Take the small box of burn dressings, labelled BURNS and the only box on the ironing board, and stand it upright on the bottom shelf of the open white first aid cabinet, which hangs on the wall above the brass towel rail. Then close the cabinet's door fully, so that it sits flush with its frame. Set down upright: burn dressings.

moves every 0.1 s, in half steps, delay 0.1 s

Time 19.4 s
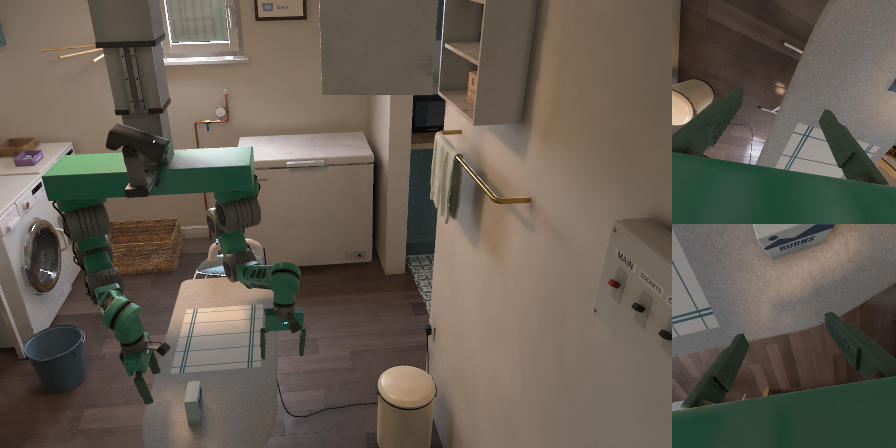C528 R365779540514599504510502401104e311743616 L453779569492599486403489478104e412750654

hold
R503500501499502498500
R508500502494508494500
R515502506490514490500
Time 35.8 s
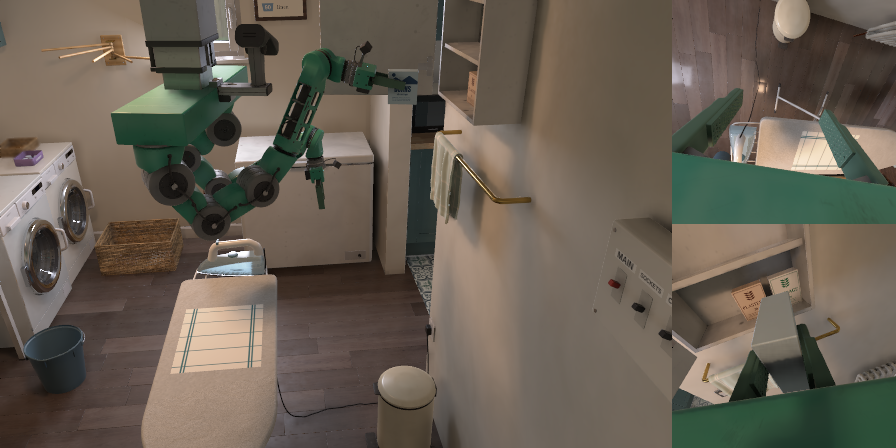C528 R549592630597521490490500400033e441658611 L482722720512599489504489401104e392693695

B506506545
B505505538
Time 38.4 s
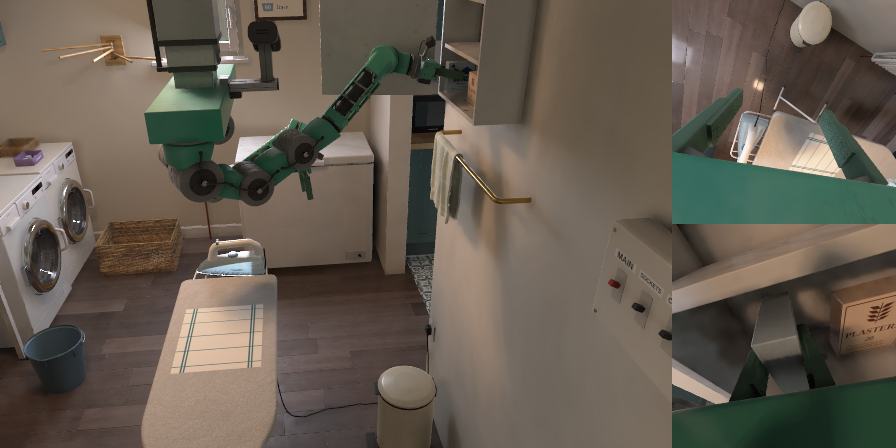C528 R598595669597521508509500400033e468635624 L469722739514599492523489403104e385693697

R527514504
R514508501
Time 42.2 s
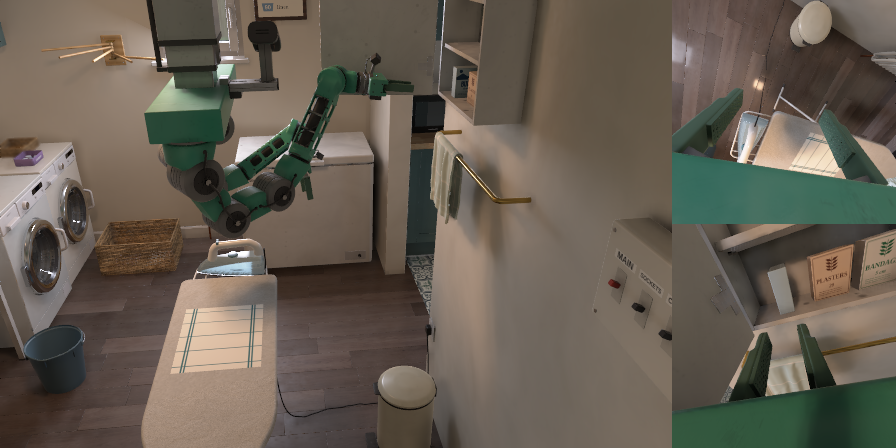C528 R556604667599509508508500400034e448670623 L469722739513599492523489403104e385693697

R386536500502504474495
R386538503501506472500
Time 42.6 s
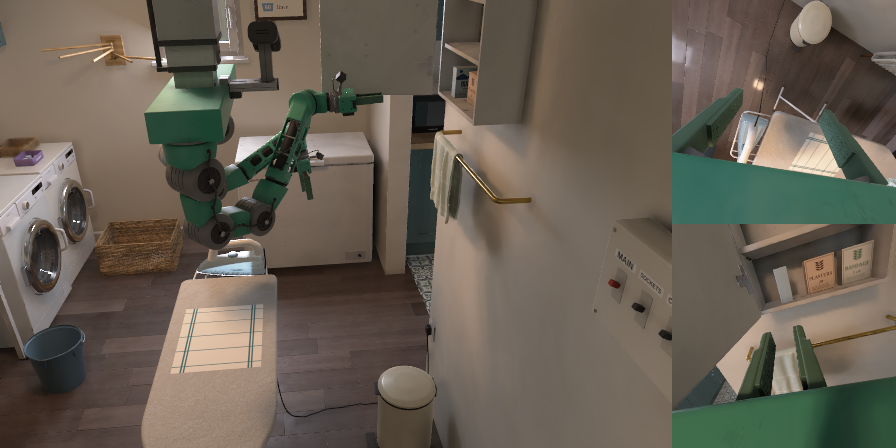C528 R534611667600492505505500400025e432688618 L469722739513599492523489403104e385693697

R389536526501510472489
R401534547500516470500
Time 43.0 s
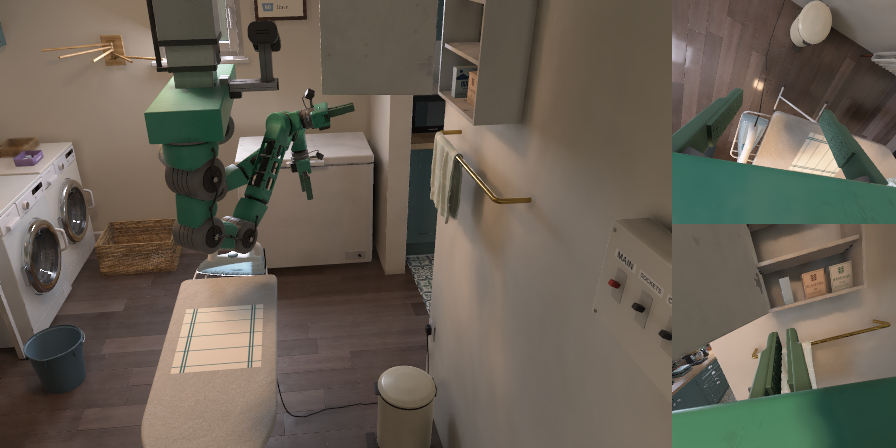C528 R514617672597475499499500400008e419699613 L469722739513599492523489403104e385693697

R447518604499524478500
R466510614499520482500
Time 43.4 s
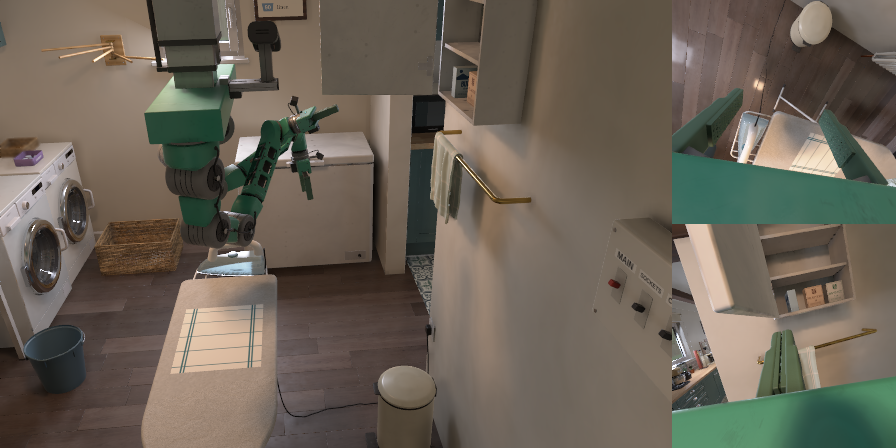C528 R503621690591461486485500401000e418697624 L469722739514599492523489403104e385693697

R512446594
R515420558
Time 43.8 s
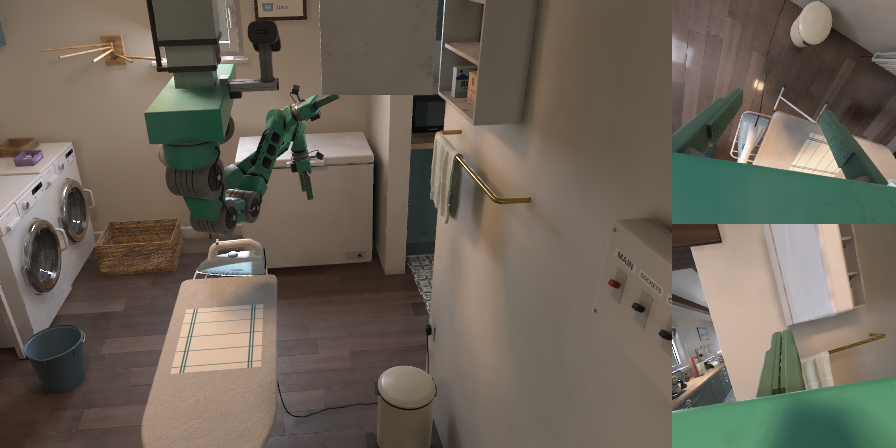C528 R504613708589458483481501402000e422685640 L469722739514599492523489403104e385693697

R506442494
R503466496
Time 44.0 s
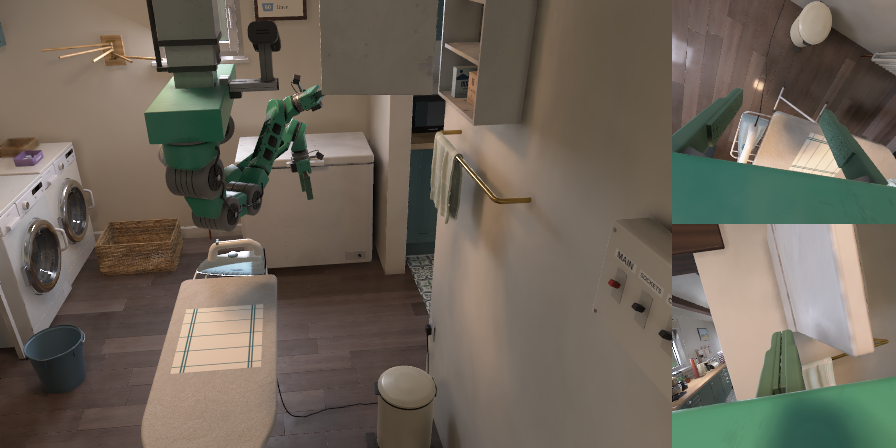C528 R505605708589458483481501402000e423681642 L469722739514599492523489403104e385693697

R502486499
hold
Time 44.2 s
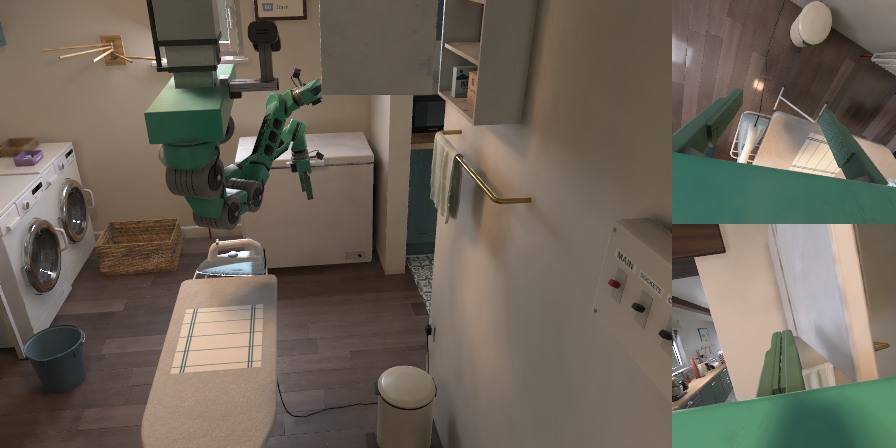C528 R505601708589458483482500402000e423679643 L469722739514599492523489403104e385693697

hold
R501500497
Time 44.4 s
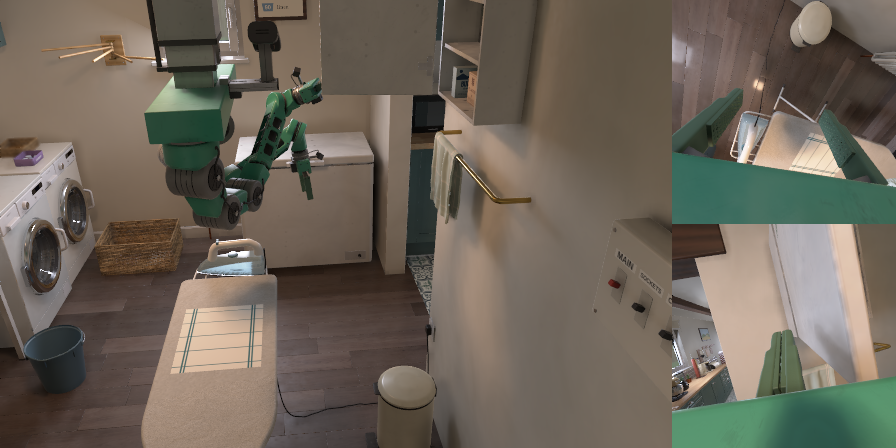C528 R505601708589458483482500402000e424679643 L469722739514599492523489403104e385693697

R500500484
R501500468
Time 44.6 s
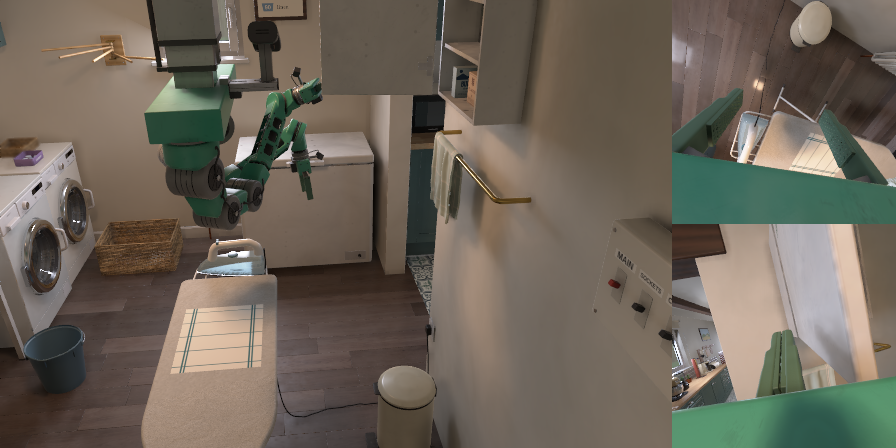C528 R506601707589458483482500402000e424679643 L469722739514599492523489403104e385693697

R499500453499500498500
R502500444
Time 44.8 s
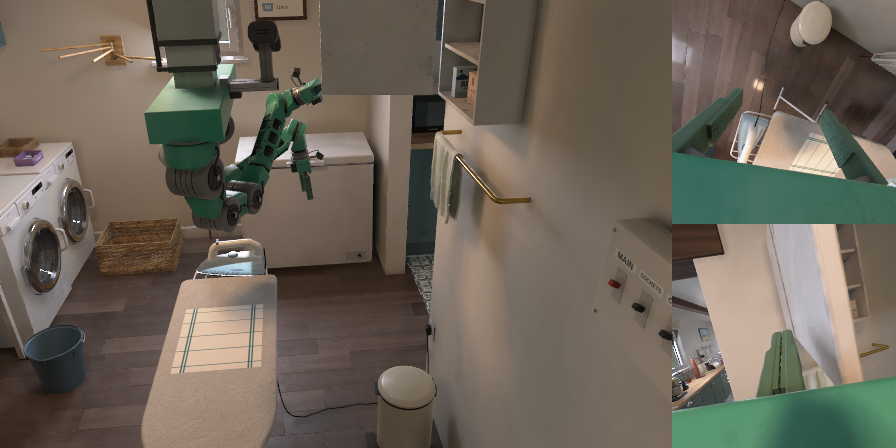C528 R505601704589458484482500402000e423680641 L469722739514599492523489403104e385693697

R501500431
R502500419
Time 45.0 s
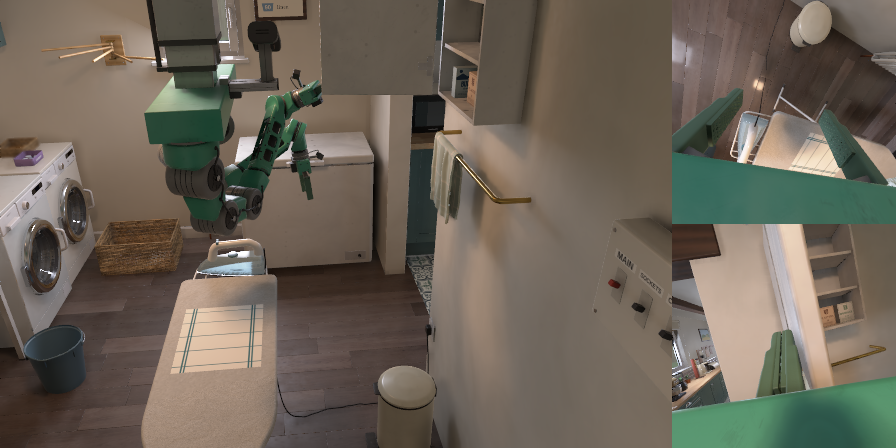C528 R506601698589457484482500402000e423683638 L469722739514599492523489403104e385693697

R505500404500500500500
R510500397
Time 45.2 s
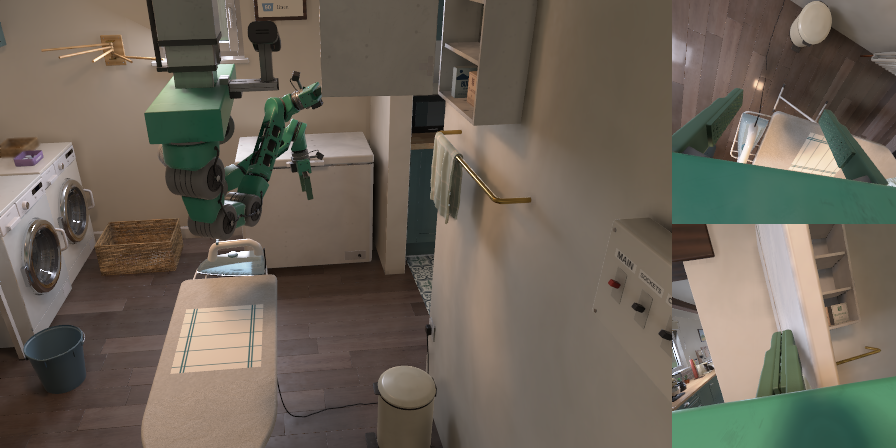C528 R506601690589457484482500402000e423687634 L469722739514599492523489403104e385693697

R515500394
R521500393
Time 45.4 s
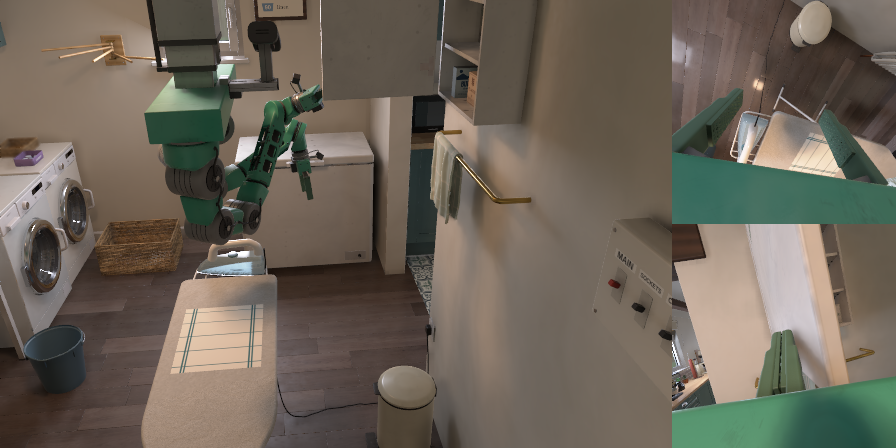C528 R507601680589457484483500402000e422691628 L469722739514599492523489403104e385693697

R528500396
R535500397
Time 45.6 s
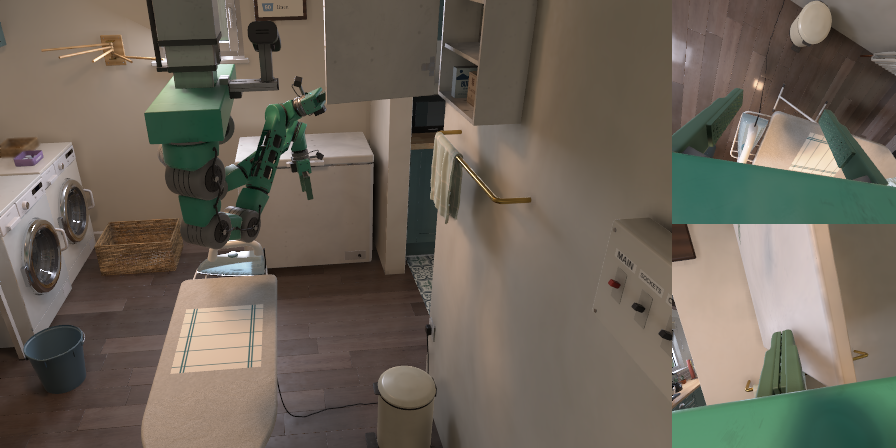C528 R509601670589457485483500402000e422694622 L469722739514599492523489403104e385693697

R541500400
R548500403
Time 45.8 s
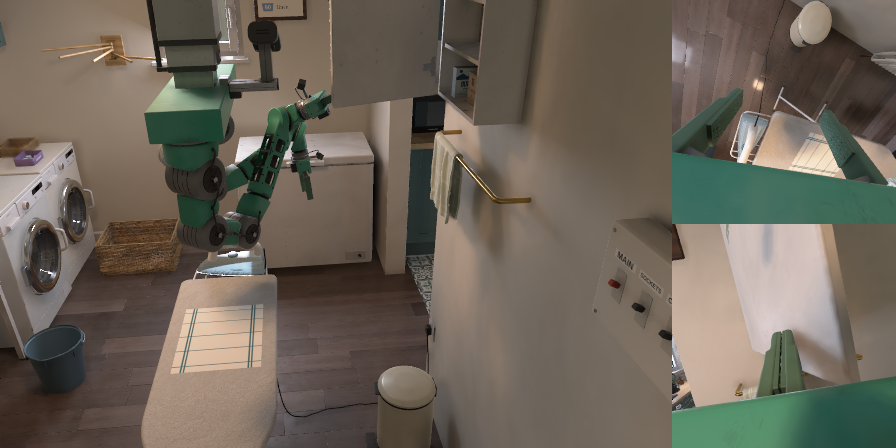C528 R512601660589457484483500402000e422697616 L469722739514599492523489403104e385693697

R556500406
R560500410
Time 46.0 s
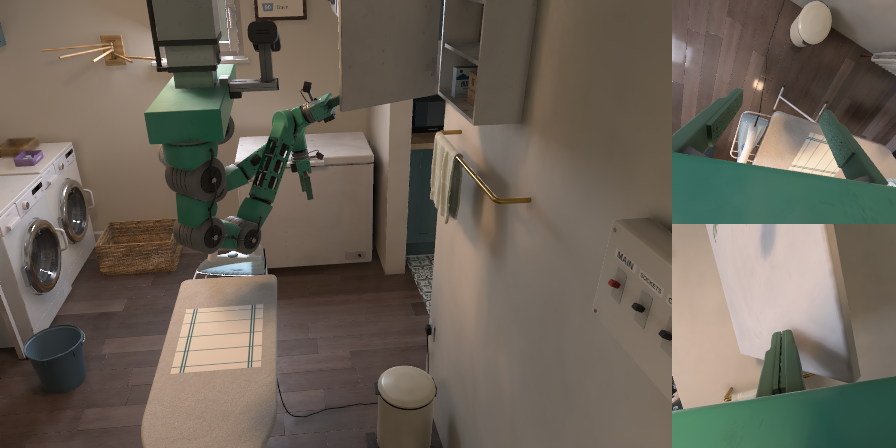C528 R517601651589457484482500402000e423698612 L469722739514599492523489403104e385693697

R567500413
R572500420
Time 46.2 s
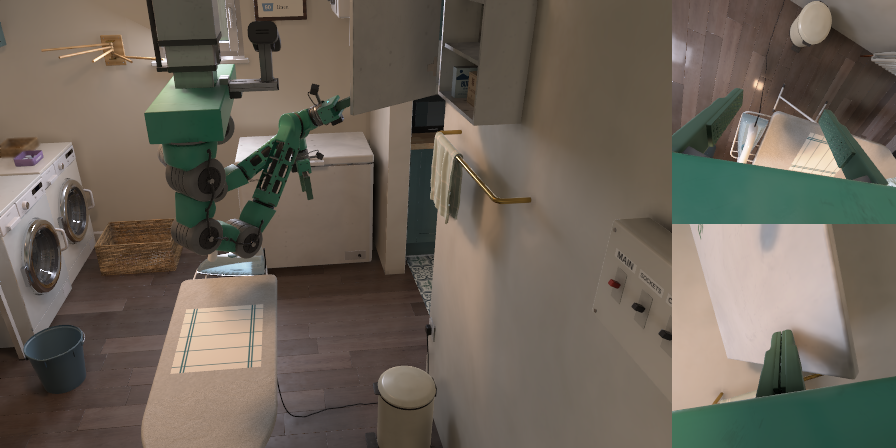C528 R523601643589457484482500402000e424699608 L469722739514599492523489403104e385693697

R578500426
R581500431
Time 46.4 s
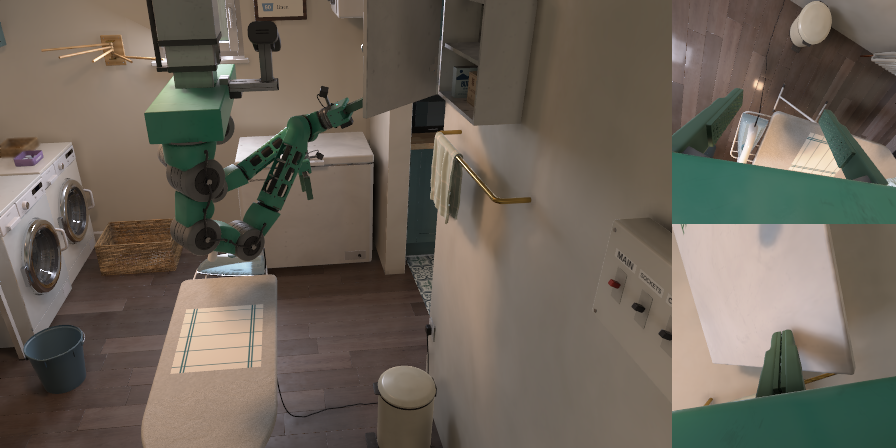C528 R530601635589457484482500402000e426699605 L469722739514599492523489403104e385693697

R586500437
R589500442
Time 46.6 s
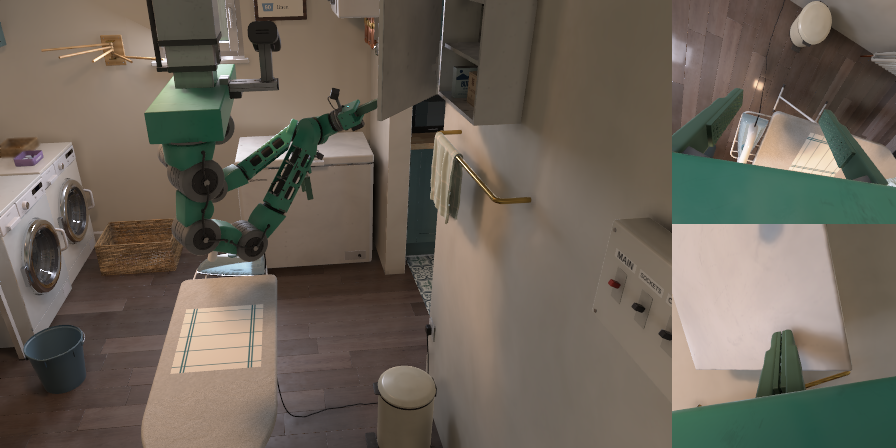C528 R538601628589457484482500402000e429698603 L469722739514599492523489403104e385693697

R591500450
R590502456
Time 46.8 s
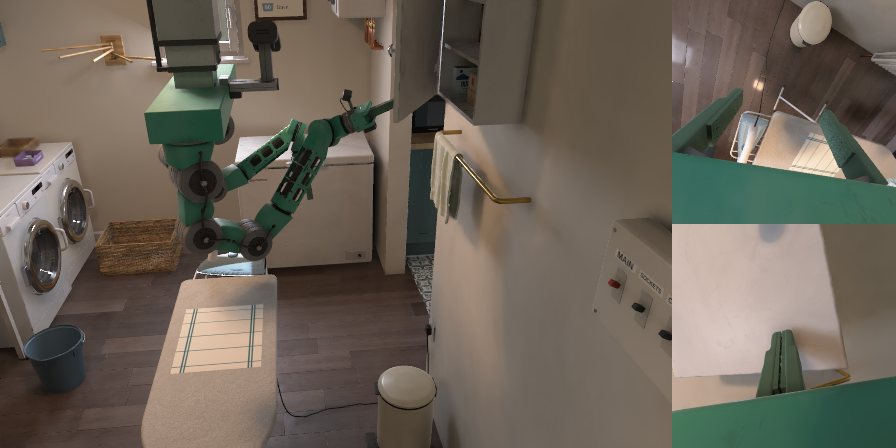C528 R547601623589457484482500402000e433697602 L469722739514599492523489403104e385693697

R586502465
R579502473
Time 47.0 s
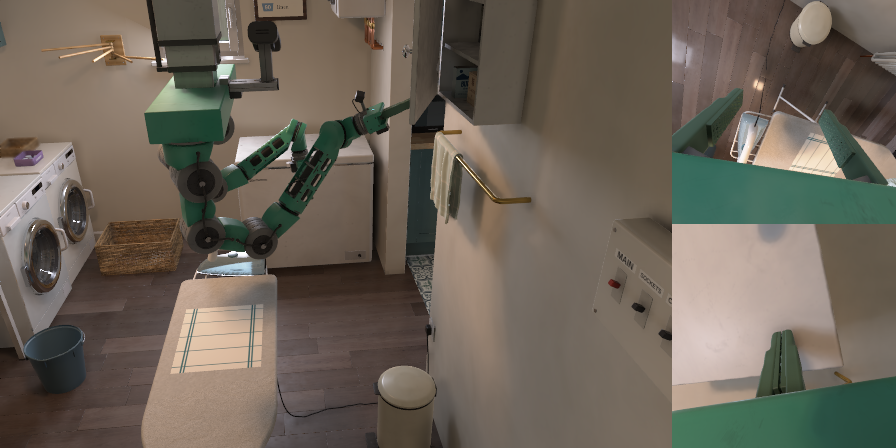C528 R555601619589457484482500402000e438695601 L469722739514599492523489403104e385693697

R571500480
R565500485
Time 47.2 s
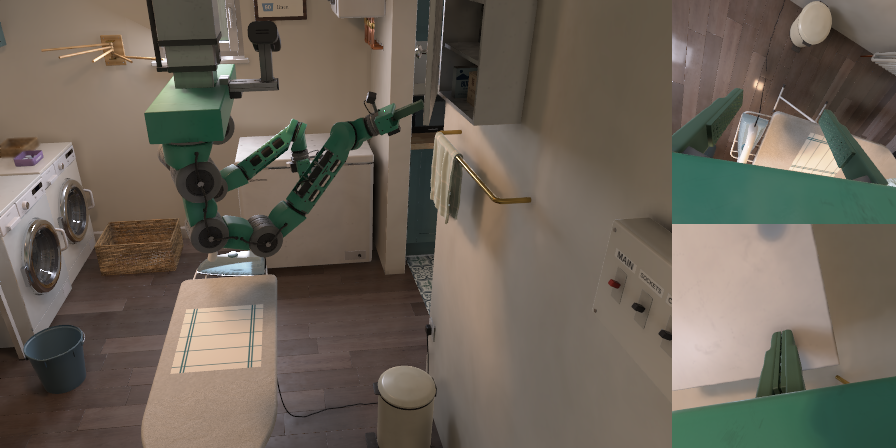C528 R563601616589457484482500402000e442693601 L469722739514599492523489403104e385693697

R558502489
R552502495
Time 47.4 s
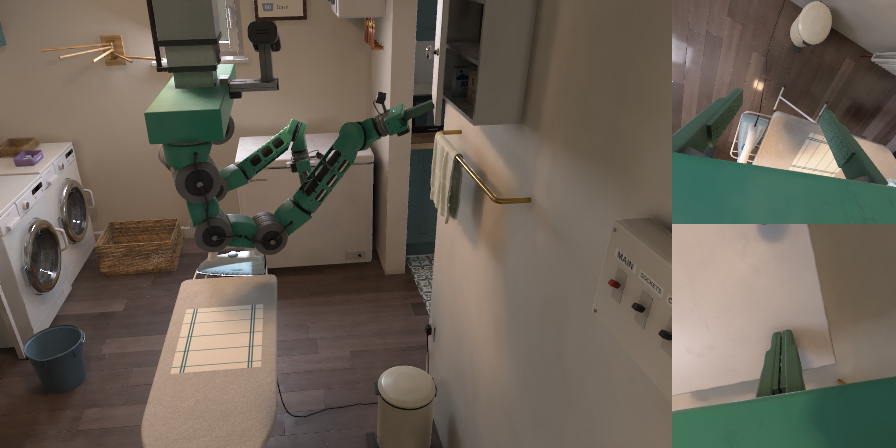C528 R569601615589457484482500402000e446691600 L469722739514599492523489403104e385693697

R545502496
R541500496
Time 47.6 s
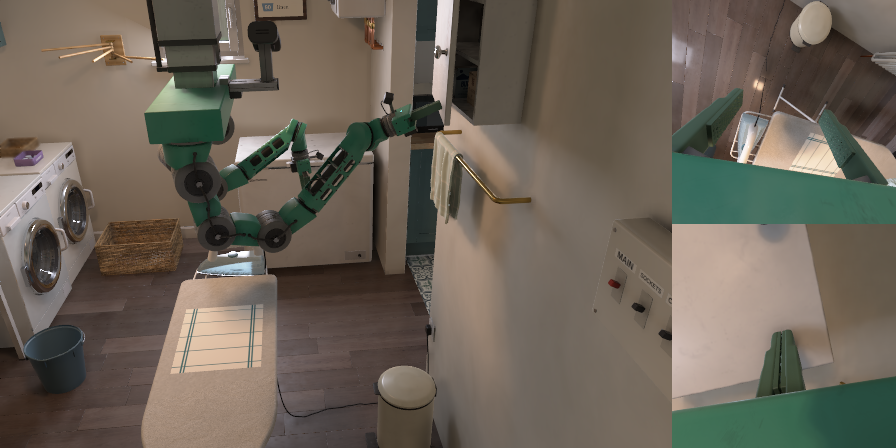C528 R574601614589458484482500402000e449689600 L469722739514599492523489403104e385693697

R537500496
R535500497
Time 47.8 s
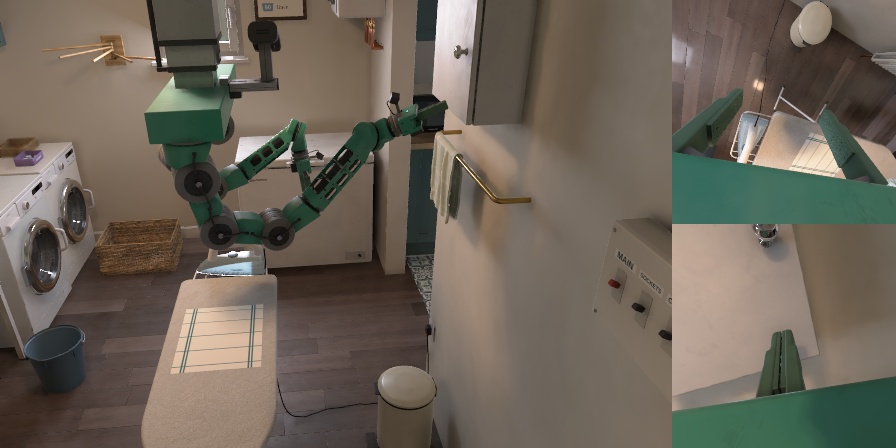C528 R578601614589457484482500402000e451688601 L469722739514599492523489403104e385693697

R531500499
R528500501
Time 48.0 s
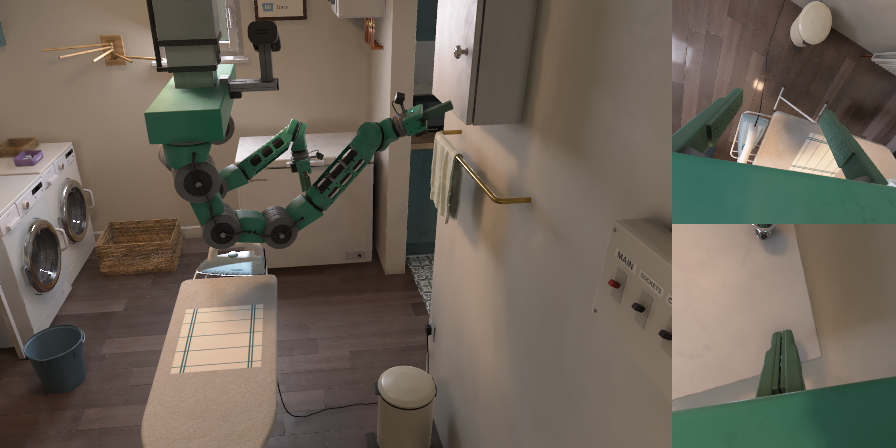C528 R581601613589457484482500402000e453686601 L469722739514599492523489403104e385693697

R518500499
hold
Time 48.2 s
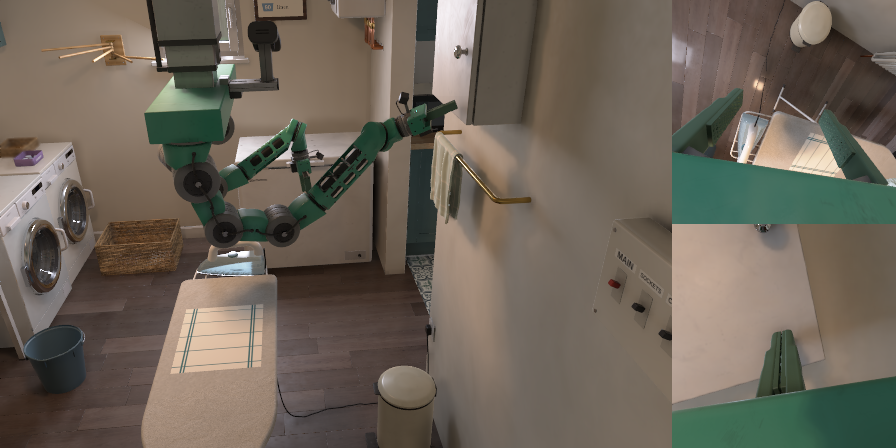C528 R583601614589457484482500402000e455685601 L469722739514599492523489403104e385693697

hold
hold
R481506499500500500510
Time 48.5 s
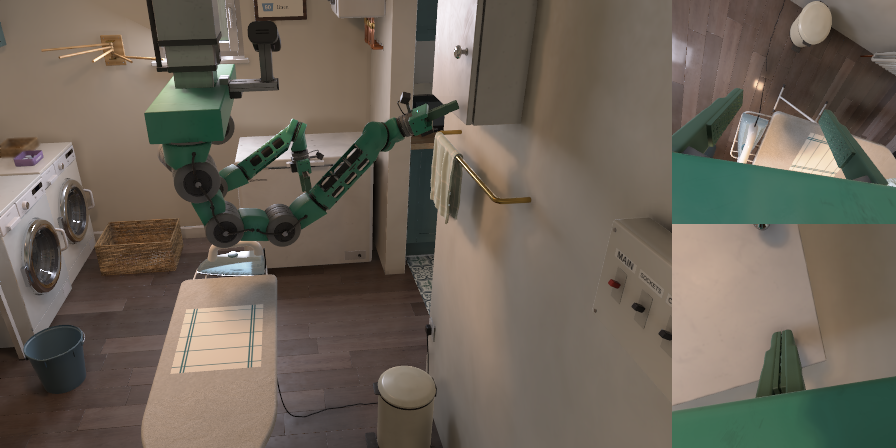C528 R584601613589458484482500402000e456685601 L469722739514599492523489403104e385693697

R462514498500500500525
R436528496500500504500
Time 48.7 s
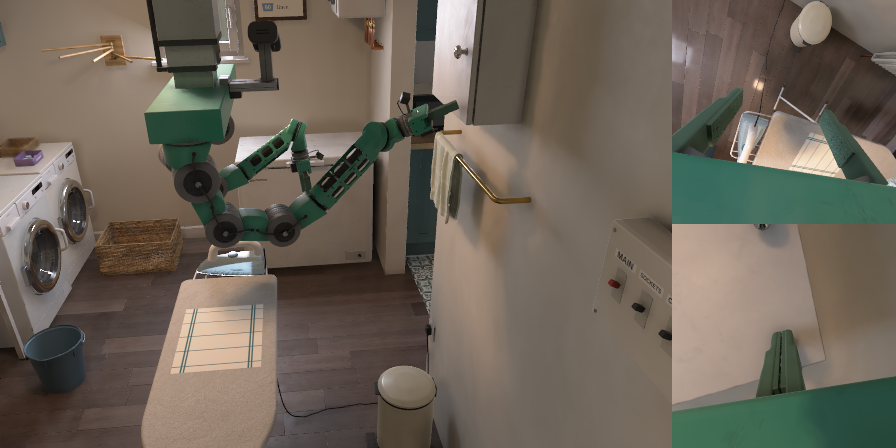C528 R583601613589457484482500402000e455685601 L469722739514599492523489403104e385693697

R419536494503500510540
R404546491503500519540
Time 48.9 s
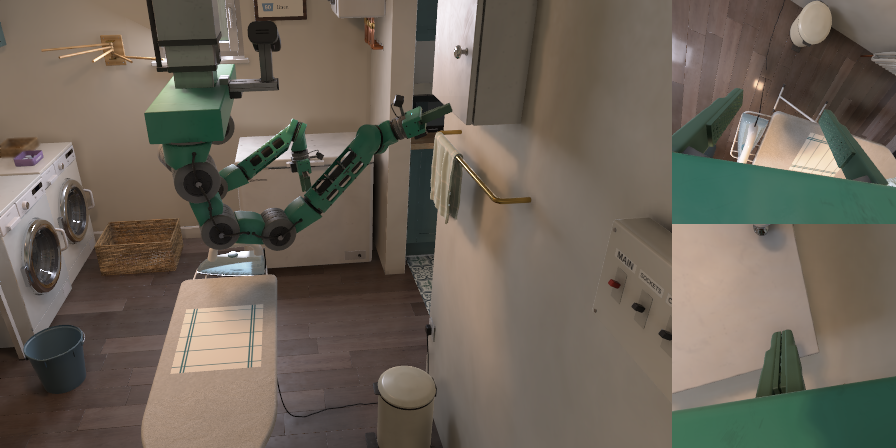C528 R578603613589458484482500402000e451689600 L469722739514599492523489403104e385693697

R398554489504500523540
R404552491504500523540
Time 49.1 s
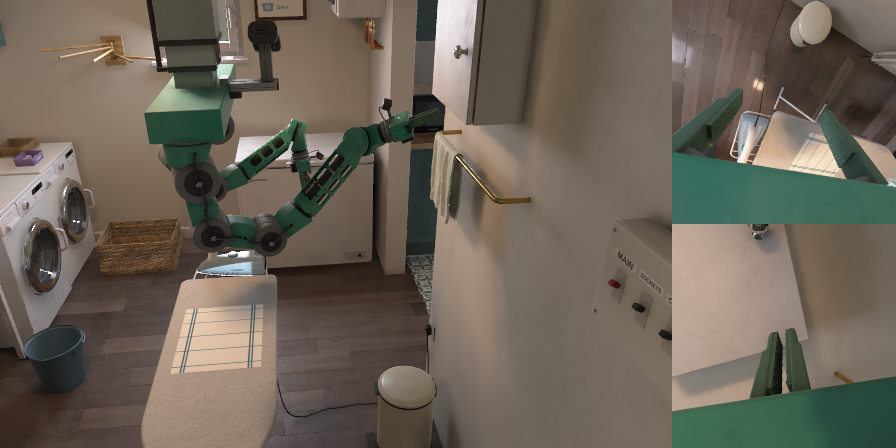C528 R569607612591463484482500402012e443693599 L469722739513599492523489403104e385693697

R417546493504500520540
R438534495504500516540
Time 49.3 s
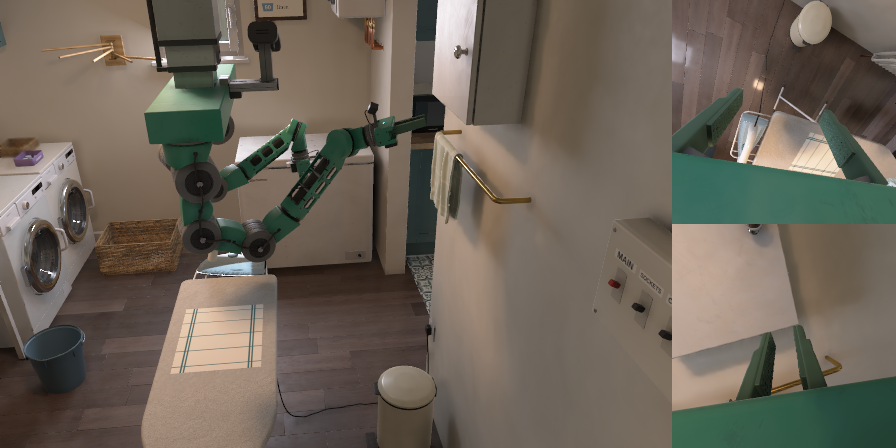C528 R559613611594471483483500402029e435696597 L469722739513599492523489403104e385693697

R459524495502500512540
R480512497502502508533
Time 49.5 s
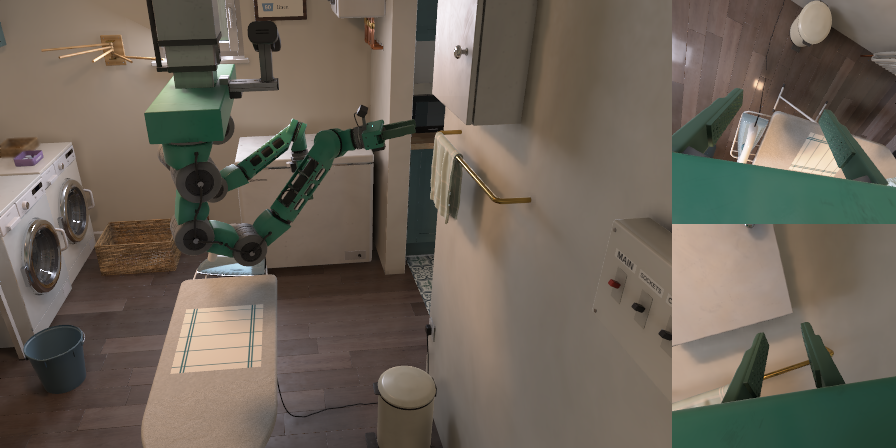C528 R552616611596476483483500401047e430698595 L469722739513599492523489403104e385693697

hold
hold
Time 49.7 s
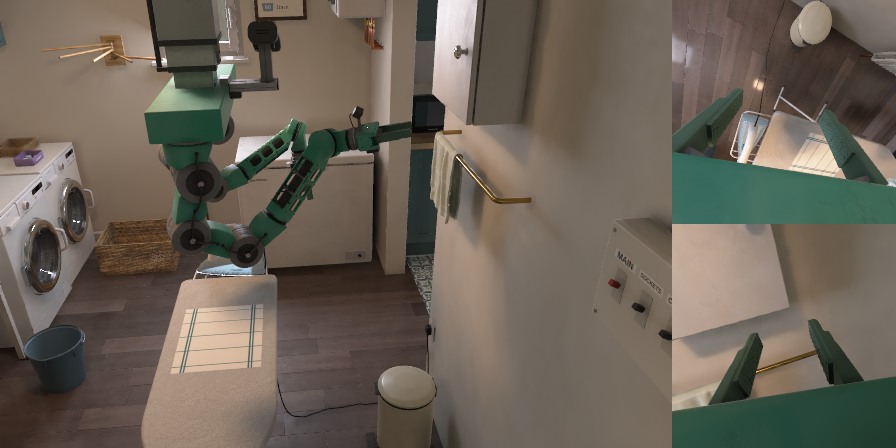C528 R550618610596479483483500402065e428698595 L469722739513599492523489403104e385693697

R499500498
hold
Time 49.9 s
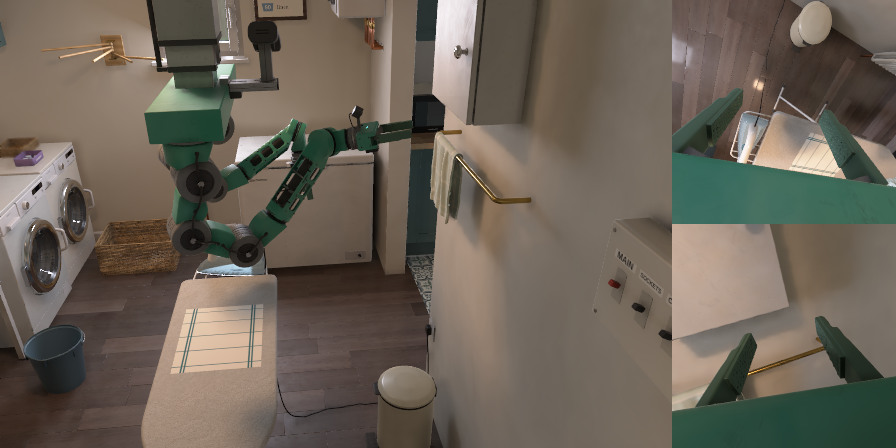C528 R550618611596480482482500402080e428698595 L469722739514599492523489403104e385693697

hold
hold
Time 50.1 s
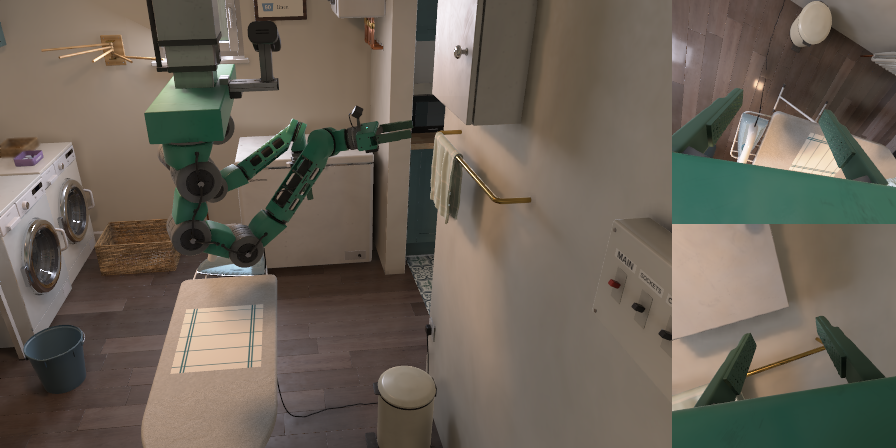C528 R550618610596480482482500402080e428698595 L469722739514599492523489403104e385693697

hold
hold
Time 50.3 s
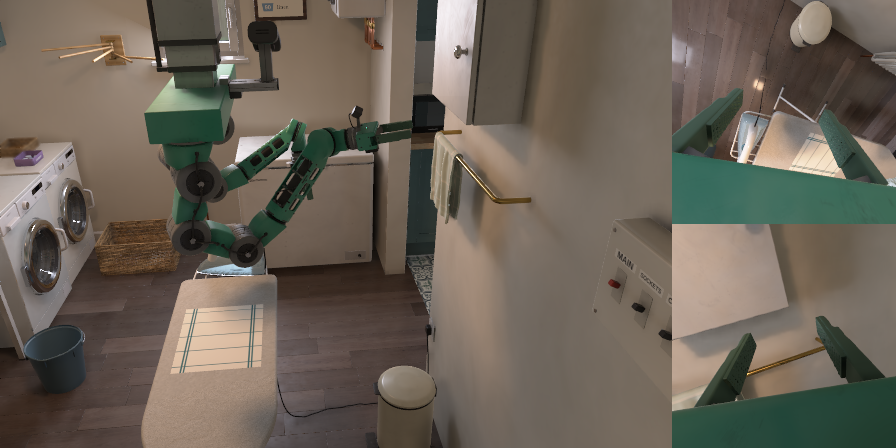C528 R550618610596480482482500402080e428698595 L469722739514599492523489403104e385693697

hold
hold
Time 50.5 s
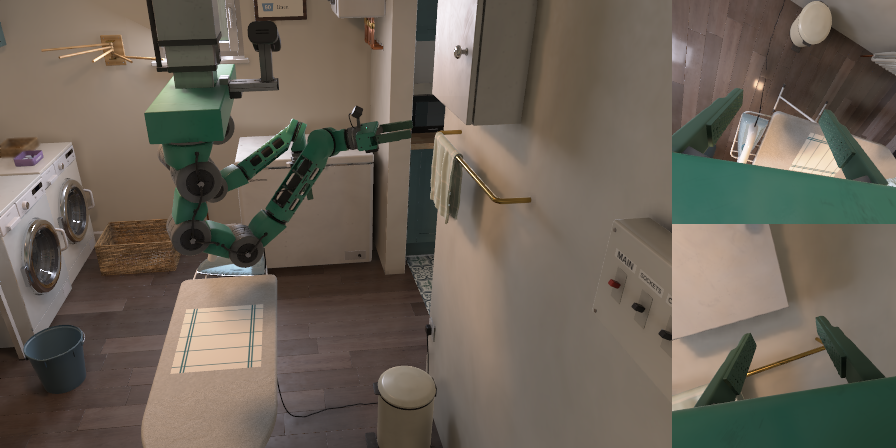C528 R550618610596480482482500402080e428698595 L469722739514599492523489403104e385693697

hold
hold
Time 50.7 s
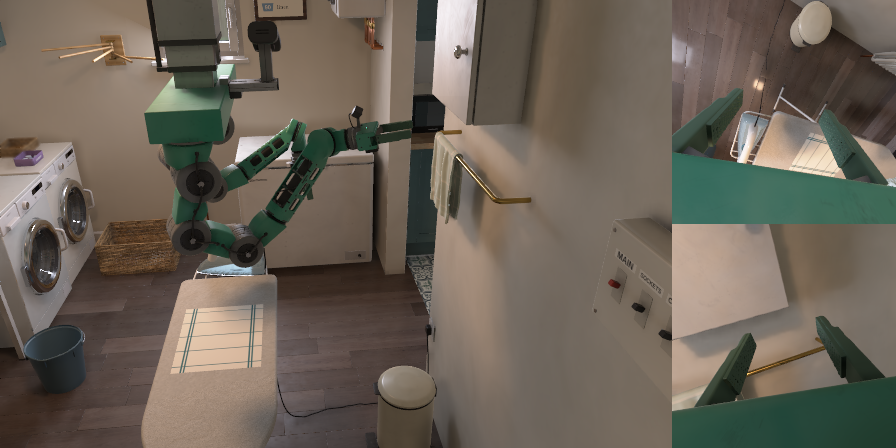C528 R550618610596480482482500402080e428698595 L469722739514599492523489403104e385693697

done
